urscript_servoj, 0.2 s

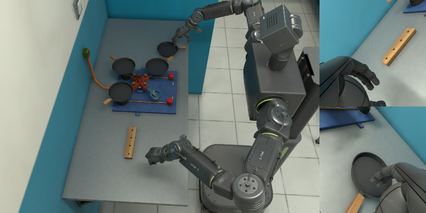R joints 101 98 -123 90 103 -36 -26, 398 -553 47, -7 -1 -100, 98 16 -7, 68, tips 13 -1 104, 20 80 106, 6 80 105, -8 34 55, -18 33 50. L joints 107 69 -123 119 58 -44 49, 496 262 119, 0 0 -100, -97 26 0, 26, tips 12 -20 104, 20 -58 105, 6 -58 105, -8 -34 56, -18 -33 49. Torso joints 716. Base. Camera 452 832 1279, 3 -59 -81, -100 -6 0
servoj([1.7562, 1.7147, -2.1539, 1.5782, 1.8007, -0.6318, -0.4505]) # right
rq_move(40) # right
set_thumb([0.013, -0.001, 0.104]) # right
set_index([0.020, 0.080, 0.106]) # right
set_middle([0.006, 0.080, 0.105]) # right
set_ring([-0.008, 0.034, 0.055]) # right
set_little([-0.018, 0.033, 0.050]) # right
servoj([1.8622, 1.2130, -2.1447, 2.0807, 1.0149, -0.7607, 0.8627]) # left
rq_move(174) # left
set_thumb([0.012, -0.020, 0.104]) # left
set_index([0.020, -0.058, 0.105]) # left
set_middle([0.006, -0.058, 0.105]) # left
set_ring([-0.008, -0.034, 0.056]) # left
set_little([-0.018, -0.033, 0.049]) # left
set_torso([0.716])
set_base([0.000, 0.000, 0.0000])

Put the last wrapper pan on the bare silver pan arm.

servoj([1.7182, 1.6863, -2.2071, 1.5769, 1.8135, -0.5264, -0.4302]) # right
rq_move(39) # right
set_thumb([0.012, -0.001, 0.104]) # right
set_middle([0.006, 0.079, 0.105]) # right
set_little([-0.017, 0.033, 0.049]) # right
rq_move(173) # left
set_index([0.019, -0.059, 0.105]) # left
set_base([0.000, 0.000, 0.0004])
